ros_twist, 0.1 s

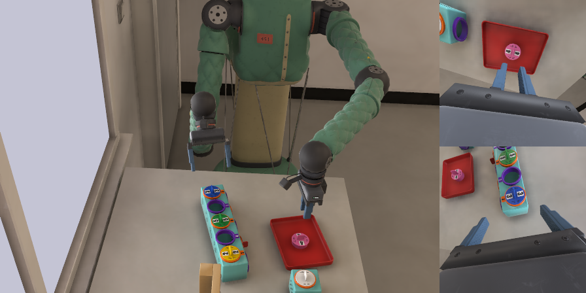R 822 -273 980, 67 13 -73, 19 -98 0, 110. L 1047 7 997, 0 0 -100, -99 -11 0, 25. Camera 2148 -302 2102, -79 3 -62, 2 100 3

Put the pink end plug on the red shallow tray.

finished: true
